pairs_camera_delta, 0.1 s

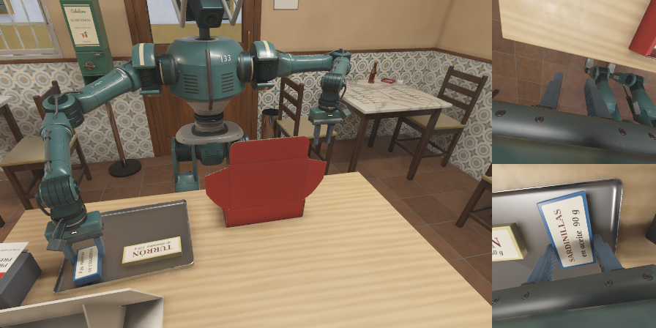R -409 237 703, -1 85 53, -92 20 -33, 55. L 277 -86 991, -2 85 53, -98 9 -18, 34. Base. Camera 1474, 1 -84 -54

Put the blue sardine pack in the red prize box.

R: position x=+12 y=-32 z=-16 rotation rx=-0.1 ry=+0.1 rz=+0.0 grip=-11 | L: position x=+0 y=+0 z=+0 | base forward=+0 left=+0 turn_left=+0.0
